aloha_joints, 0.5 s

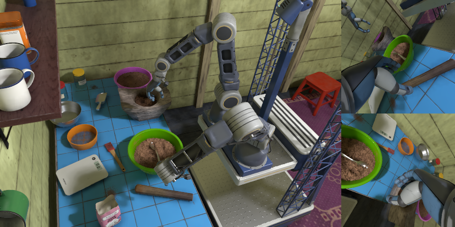R joints 13 7 -16 129 3 30 -12, 524 -294 290, -38 8 -92, 86 -32 -39, 35, tips 13 15 104, 17 64 105, 3 63 105, -10 64 102. L joints 36 40 33 109 18 50 -123, 618 121 195, 0 0 -100, 22 98 0, 59, tips 13 -4 105, 18 -75 106, 3 -75 105, -10 -76 102. Torso joints 296. Camera 885 768 1202, -28 -68 -67, -94 34 5
[0.624, 0.704, 0.577, 1.905, 0.314, 0.872, -2.151, 0.73, 0.013, -0.004, 0.105, 0.018, -0.075, 0.106, 0.003, -0.075, 0.105, -0.010, -0.076, 0.102, 0.220, 0.120, -0.280, 2.252, 0.058, 0.515, -0.212, 0.44, 0.013, 0.015, 0.104, 0.017, 0.064, 0.105, 0.003, 0.063, 0.105, -0.010, 0.064, 0.102, 0.296]

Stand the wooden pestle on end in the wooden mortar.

[0.503, 0.886, 0.557, 1.828, 0.167, 0.861, -2.233, 0.73, 0.013, -0.003, 0.105, 0.018, -0.075, 0.106, 0.003, -0.076, 0.105, -0.010, -0.075, 0.102, 0.453, 0.037, -0.392, 2.205, 0.224, 0.528, -0.553, 0.44, 0.012, 0.016, 0.104, 0.017, 0.064, 0.105, 0.003, 0.063, 0.105, -0.010, 0.064, 0.102, 0.296]
